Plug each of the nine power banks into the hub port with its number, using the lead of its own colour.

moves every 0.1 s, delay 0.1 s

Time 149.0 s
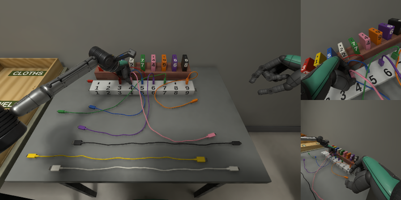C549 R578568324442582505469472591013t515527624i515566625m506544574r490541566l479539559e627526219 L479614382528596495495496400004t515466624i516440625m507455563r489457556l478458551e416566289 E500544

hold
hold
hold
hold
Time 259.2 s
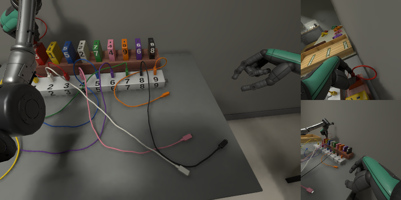C551 R565565321442582497457473586012t515527624i515567625m506544574r490540566l479539560e626519224 L400567377492596527599505513000t516463624i517443626m507455563r490457556l478458551e437553287 E492540

L500501495500505499500t500491498i501510497
L500501496t500489497i501511496
L500501499t501487496i502513496
L500501501t501486495i503515495
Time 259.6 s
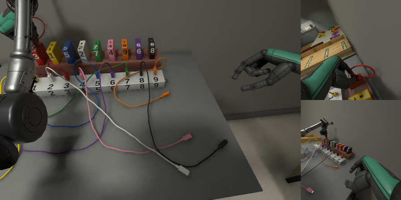C551 R565565321442582497457473586012t515527624i515567625m506544574r490540566l479539560e626519224 L400567375494596528600504508000t516463625i516443626m507455563r490457556l478458551e436558286 E492540

L499501503t501484494i503516494
L499502502t501483494i503518493
L500503500t501482493i502519492
L500504499t501483493
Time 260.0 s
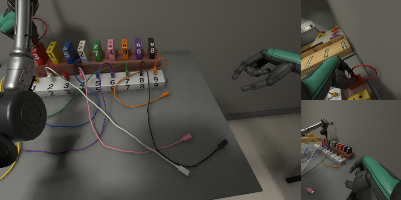C551 R565565321442582497457473586012t515527624i515567625m506544574r490540566l479539560e626519224 L400567376494596527600504508000t516463624i516444626m507455563r490457556l478458551e436556286 E492540

hold
Lt501483494
hold
hold
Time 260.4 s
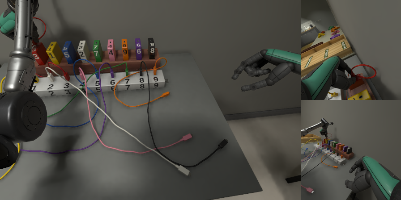C551 R565565321442582497457472586012t515527624i515567625m506544574r490540566l479539560e626519224 L400568376494596528600504508000t516463624i516444626m507455563r490457556l478458551e436557286 E492540

hold
hold
L500501499t502479492i504521491
L500498499500500500500t502475489i505525488
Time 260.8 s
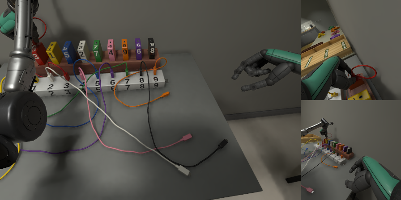C551 R565565321442582497457472586012t515527624i515567625m506544574r490540566l479539560e626519224 L400567376494596528600504508000t516463624i516444626m507455563r490457556l478458551e436557286 E492540

L500496501500499501500t502474489
L501495502500497502500t502477491i504522490
L501495502499496502500t502485495i503515494
L501496502499495502500t502488496i502512496
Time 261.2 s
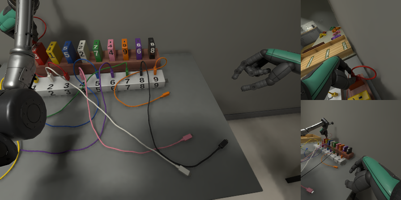C551 R565565321442582497457473586012t515527624i515567625m506544574r490540566l479539560e626518224 L400566376491596527599506511000t515463624i517444626m507455563r490457556l478458551e437556286 E492540

hold
Li501513495
hold
hold
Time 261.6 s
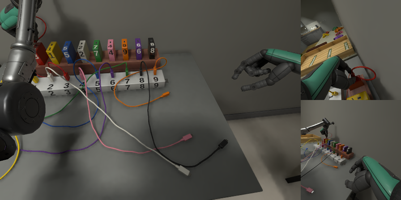C551 R565565321442582497457473586012t515527624i515567625m506544574r490540566l479539560e626518224 L400565377489596526599507514000t515463624i516443626m507455563r490457556l478458551e437553287 E492540

hold
L500500499504500501500
L500501498507500501500
L500502497509500501500
